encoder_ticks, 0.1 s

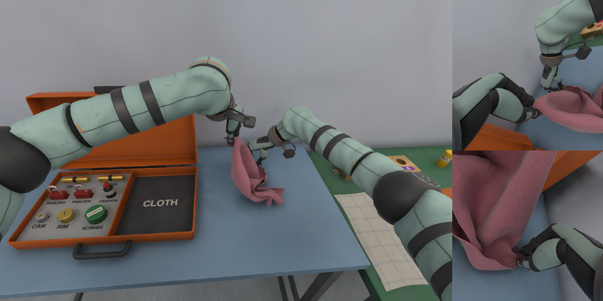R joints 76 35 -54 47 117 -72 -28, 665 -140 13, 0 0 -100, 44 90 0, 0, tips 12 32 105, 18 44 106, 4 42 106. L joints 97 31 -63 83 86 -86 75, 586 -54 182, 5 -2 -100, -91 42 -5, 0, tips 11 -31 104, 18 -40 105, 3 -41 105. Torso joints 220. Base. Camera 165 -6 493, 77 -6 -64, -6 -100 1
2917,2450,1435,2579,3382,1229,1725,0,12,32,105,18,44,106,4,42,106,3153,2398,1326,2993,3025,1068,2899,0,11,-31,104,18,-40,105,3,-41,105,220,0,0,2048

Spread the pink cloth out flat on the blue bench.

2916,2464,1436,2597,3385,1222,1735,0,18,70,82,14,18,91,4,28,98,3154,2398,1326,2993,3025,1068,2899,0,18,-67,83,14,-17,90,5,-28,97,220,0,0,2048
